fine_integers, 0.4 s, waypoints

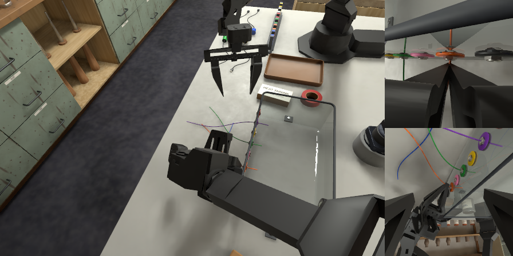R 372 -25 151, -16 65 -75, -98 -21 3, 66. L 351 128 50, -49 -50 -72, 10 78 -61, 0. Camera 360 410 561, 19 -58 -79, -98 -21 -8
37213,-2524,15100,-20077,16405,7934,6600,35084,12781,5045,-3493,-25313,8355,0

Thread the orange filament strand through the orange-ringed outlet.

37157,-2569,15140,-20118,16513,7963,6600,35084,12780,5046,-3546,-25350,8278,1599
